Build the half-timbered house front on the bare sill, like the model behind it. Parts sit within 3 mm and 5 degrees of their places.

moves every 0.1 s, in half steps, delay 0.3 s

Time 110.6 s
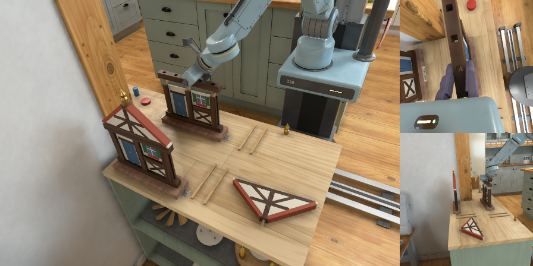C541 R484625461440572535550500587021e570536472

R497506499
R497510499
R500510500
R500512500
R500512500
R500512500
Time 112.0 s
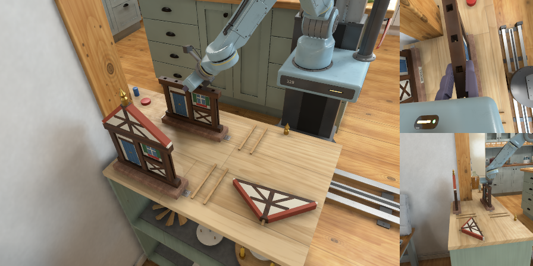C541 R483631461440572534550500587021e568540469

hold
hold
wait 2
R503498501
R505496502
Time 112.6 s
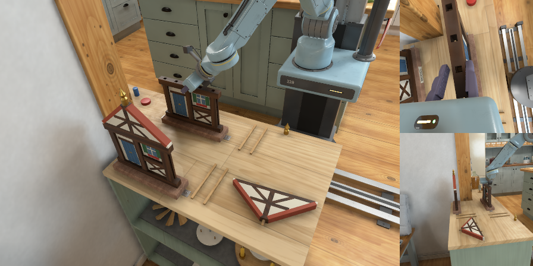C541 R483631461440572534550500587033e568540469

R509490500
R514484498
R519476493
R522470485500498500491
R520468473499492503500
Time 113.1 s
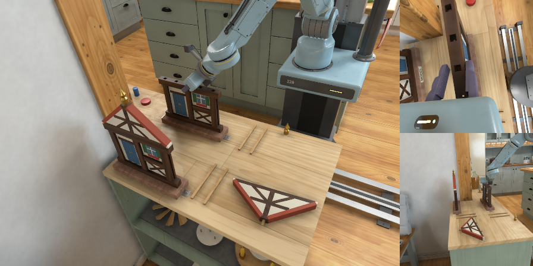C541 R484630461440572534550500587033e569539470

R517468456497486508500
R511472439495478513500
R506478429494472516500
R504486420494468516500
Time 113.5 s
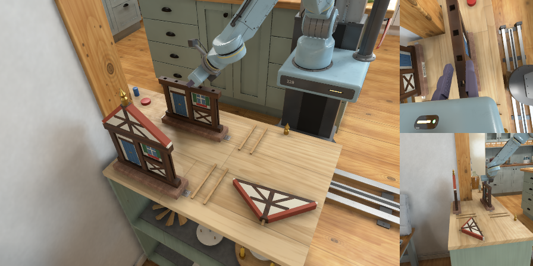C541 R489624458439572532548501588024e574535472

R504492416493468514500
R505496413493468512500
R505498413494466510500
R508502410494464507500
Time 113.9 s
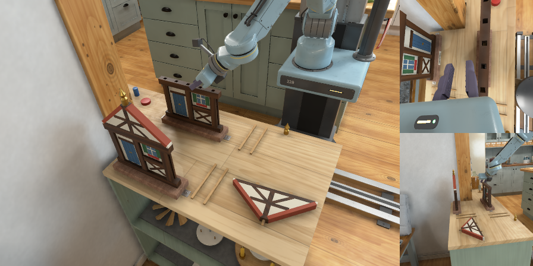C541 R491619443426565516529509595024e581534468

R512506408494464507500
R517510405495464503500
R521514404497464499500
R522518407498464496500
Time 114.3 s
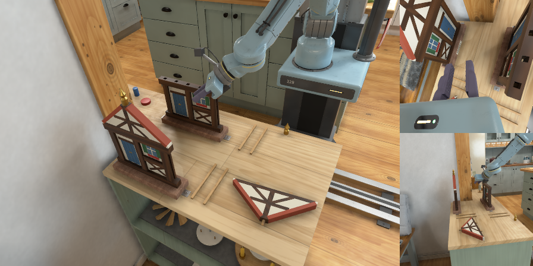C541 R492619424420560494503515599024e586538462

R528522409499464494500
R529522413500464491500
R533526416501464488500
R536530418503466488500
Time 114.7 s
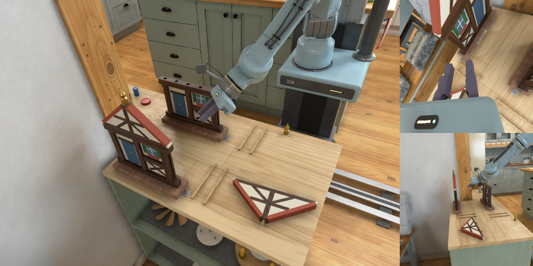C541 R496622403425560471477517596024e587543456

R539534424505468487500
R545540423506468484500
R546542429507468483500
R548546433511468486500
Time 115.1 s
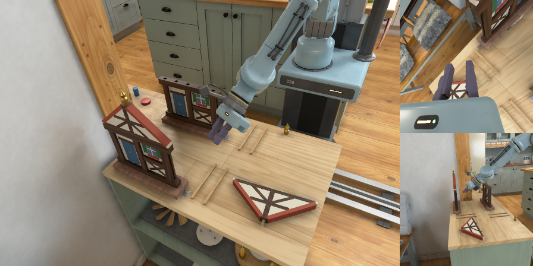C541 R504628385440565454454519587024e584548453

R550550437514468487500
R550554443516470488500
R547556449517472490500
R546556452521474492500
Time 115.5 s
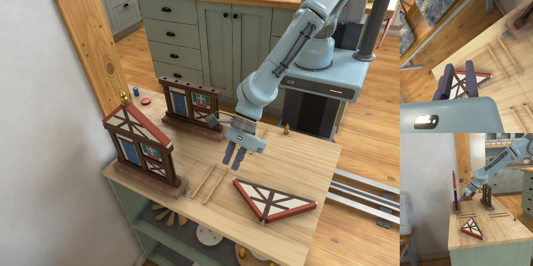C541 R514637370460574446436520575024e585559445

R540556459524474495500
R536556465526474499500
R528556471525476501500
R523550478521478503500
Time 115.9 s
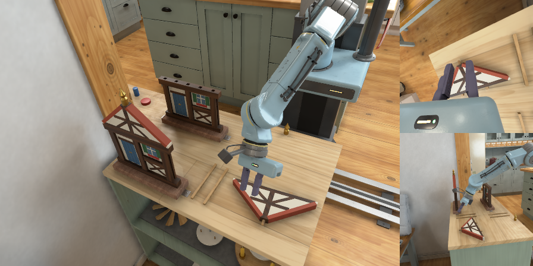C541 R524650358478584451423516562024e585573437

R515542486519480502500
R511532490512484503500
R504522494505488502500
R501512497
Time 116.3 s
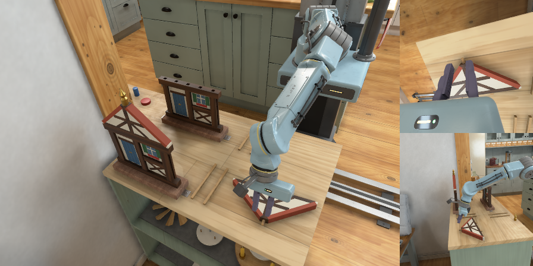C541 R531661351485592464413505549024e584590433

R500506500500498500500
R502502499500498500500
hold
hold
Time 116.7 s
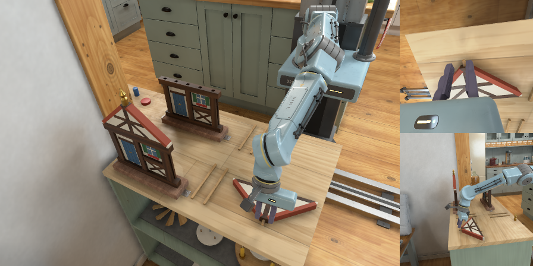C541 R532667350487594469409501541024e581597432

hold
R502512499
R502524499
R502532499
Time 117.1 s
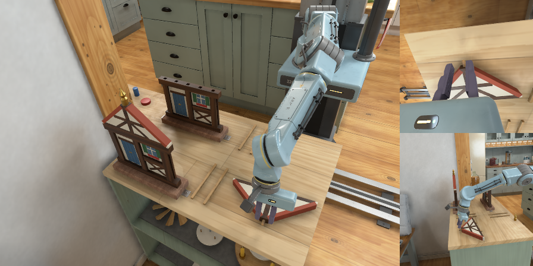C541 R532667350487594469408501540024e581598432

R502532499
R500530500
R500522500
R500512500
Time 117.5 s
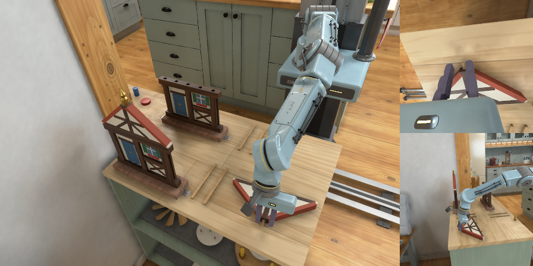C541 R533671350487594469408501540024e581601432

hold
hold
R500502500500500500484
hold
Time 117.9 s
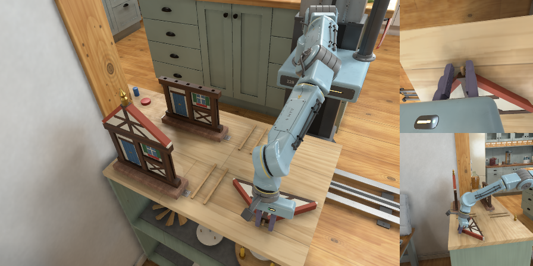C541 R533676350487594469408501540024e581604432

hold
hold
R500502500500500500497
hold
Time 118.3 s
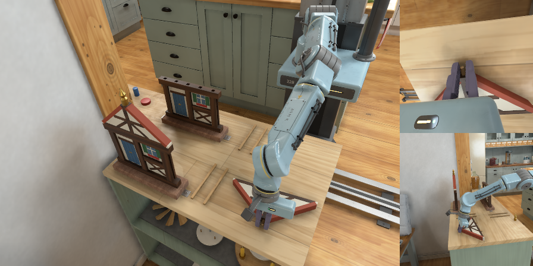C541 R533676350487594468408501540008e581604432

hold
R501484502
R503468505
R506450513
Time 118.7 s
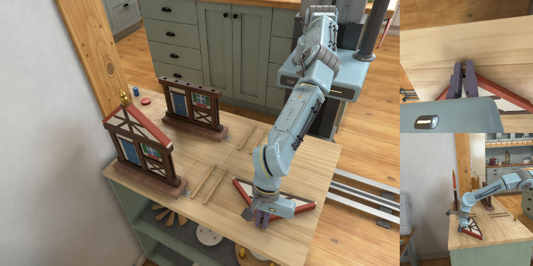C541 R533676350487594468408501540007e581604432

R507442519
R509440524
R513444527
R515448533e524426513
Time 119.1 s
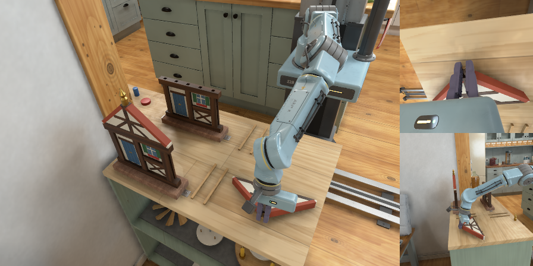C541 R534669352487594468408501540007e583597432

R515452537e524426517
R517456541e526432518
R516462543e526436521
R504458549e512438525
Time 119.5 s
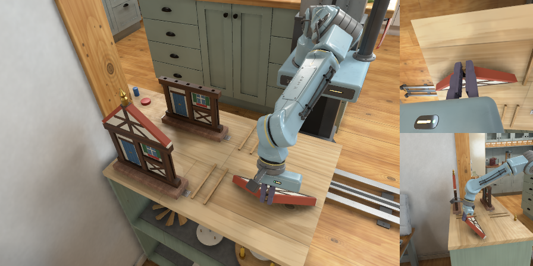C541 R537657358487594468408501540007e589581434

R484452554
R468442562498498496500
R459436568497496495500
R455432572496498495500
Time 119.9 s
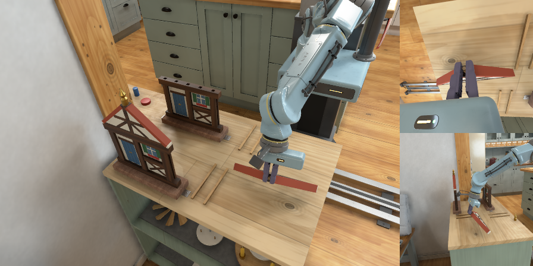C541 R538648368487594468408501539007e593566438

R456432570492498497500
R455430568488498499500
R453430569487500500500
R452432567485500501500
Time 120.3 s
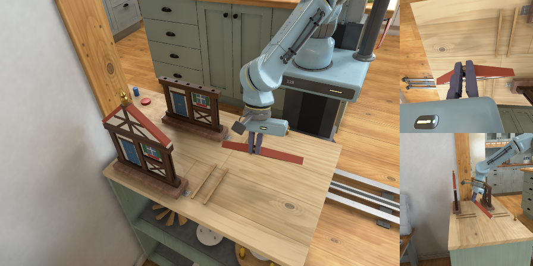C541 R530634383490593465407504538007e589552448

R452430567483500501500
R453430569480502501500
R453432569479504501500
R451434570478504504500
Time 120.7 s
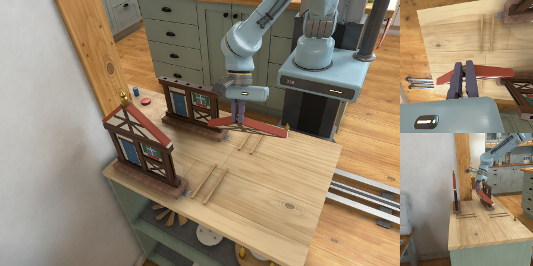C541 R519619398490588454407508536007e583538462

R450436572477506507500
R449442575477508509500
R447446580477508509500
R447454583480508509500
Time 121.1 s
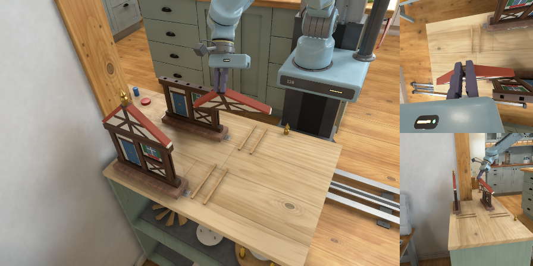C541 R509604413486579440408512537007e578528479

R444464587483510510500
R445476588488510512500
R445486590493510514500
R450496586497510512500
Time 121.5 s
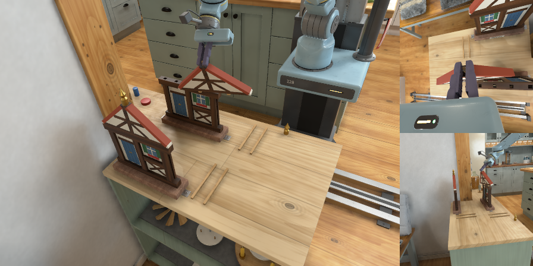C541 R497593431477567429409512541007e576522493

R456504576502510510500
R469510555505506506500
R480508536504504505500
R489506519
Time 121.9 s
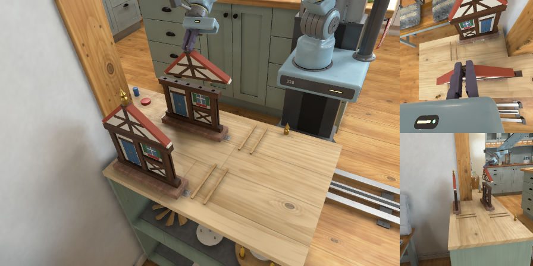C541 R486591449465561429412505547007e573520501

R497502508501502502500
R499500503
hold
hold
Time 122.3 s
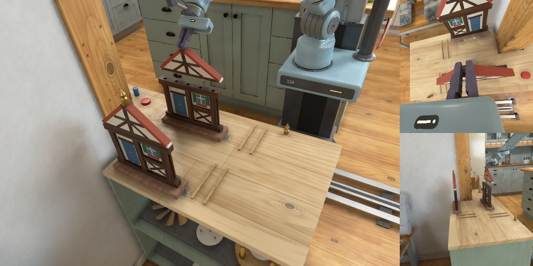C541 R481592456461562431413501550007e571521503

R502500499496500502500
R501502497491498504500
R499502498486498507500
R500504500485500510500
R500502500486500509500
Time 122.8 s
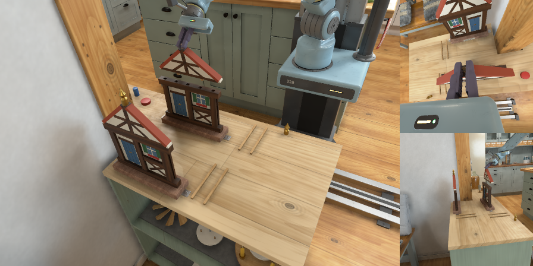C541 R481592457460560431413501550007e571521503

R500502500491500504500
R500500500495500503500
R502500499
R502500499498498501500
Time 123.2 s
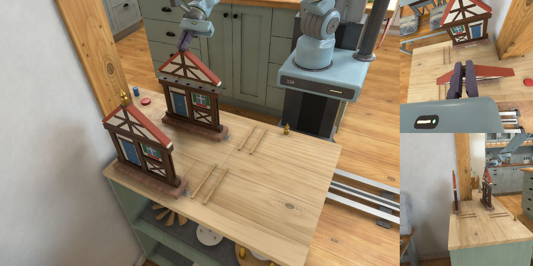C541 R481593456458550425413501549007e569521504

R500500500
hold
hold
R502502499
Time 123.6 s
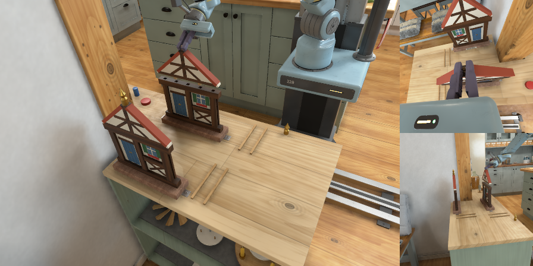C541 R482593456457548423413501549007e568521505

R502506499501502502500
R502508499
R500508500500500500500
R501510502
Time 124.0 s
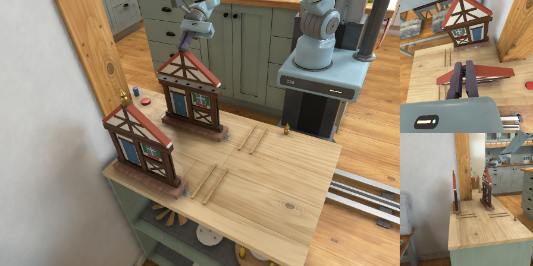C541 R482594456457548423413501549007e568521505

R500512500
R500512500
R500512500
R501512502
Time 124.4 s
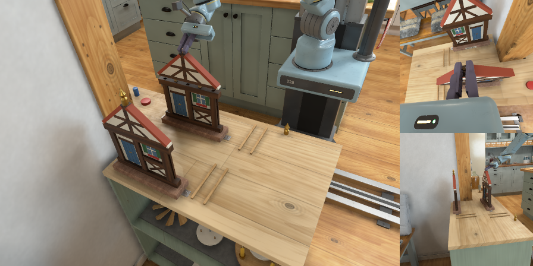C541 R482596456457548423413500549007e568522504

R500512500
R500508500
hold
hold
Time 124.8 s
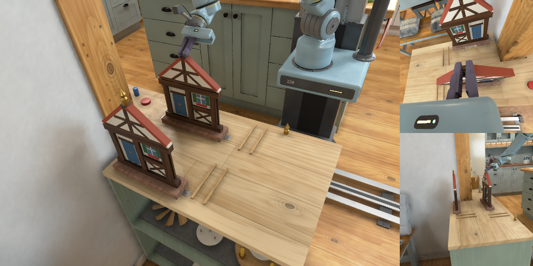C541 R482599456457548423413500549007e566523503

hold
R500502500500500500512
hold
hold
hold
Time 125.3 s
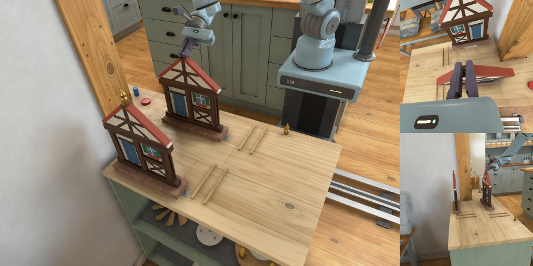C541 R482599456457547423413500549007e566523503

R500500500
R497498504
R500496509
R502490514
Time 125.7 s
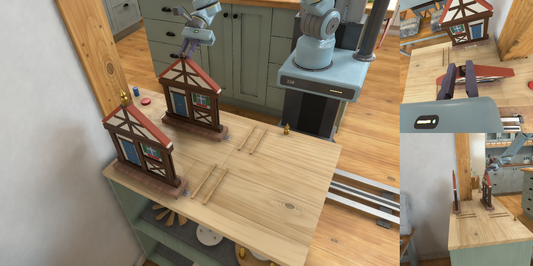C541 R482599456457547423413500549019e566523503

R508486521
R512482525
R525486526503502496513
R546500522504508489500
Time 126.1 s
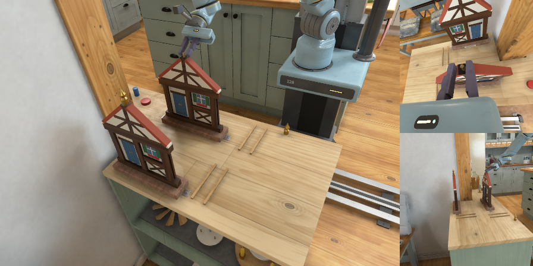C541 R482598458457547423413500549019e566523504

R565520511505514482500
R579542498509518476500
R585556488513520472500
R587562483516522473500
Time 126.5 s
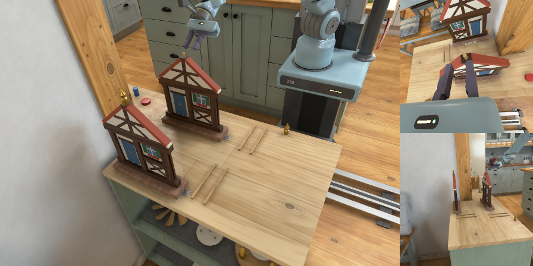C541 R488596463456550425414503552030e572519508

R587564478517522474500
R585564477517522474500
R582564477517522476500
R581562475520522477500
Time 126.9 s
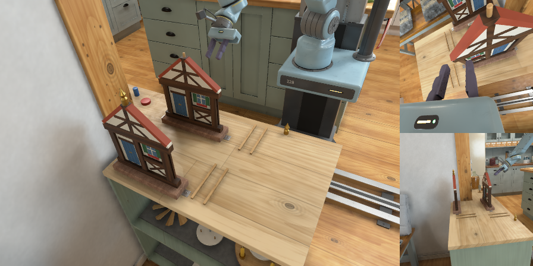C541 R506607462457564437425513564032e582515507

R581560475523522478500
R579558476523522483500
R577558475524524486500
R578556474525524488500
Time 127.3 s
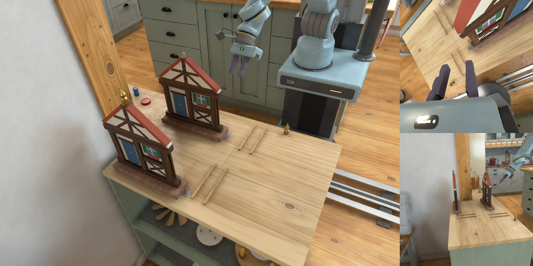C541 R524621456461579453439516578032e587515502

R577552476524524491500
R574550478524524495500
R572548479525524501500
R570544480524522509500
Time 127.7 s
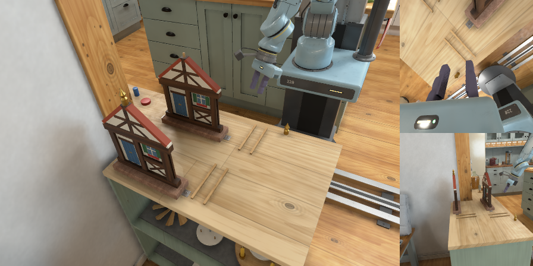C541 R541634451464590476456507590032e593518489

R571542482519522513500e583544427
R568540485514522520500e594550433
R562538490507520528500e614560441
R555536494498516532500e630568451
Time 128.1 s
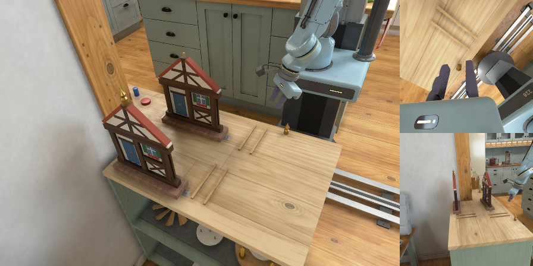C541 R557644447462592499473489596032e607526472

R544534499490512534500e640578464
R534532502484510532500e652594474
R529534501482506531500e658612487
R520534504480504527500e647624497
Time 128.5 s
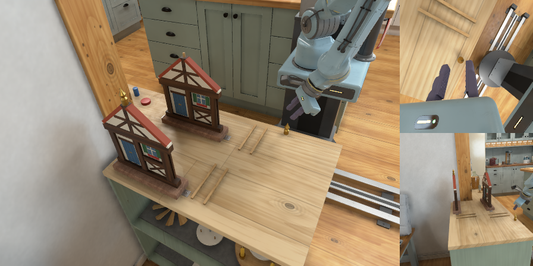C541 R571653445445583511491481598032e631539459

R509534505481502520500
R498530501486500513500
R492524502493500508500
R494516501497500504500
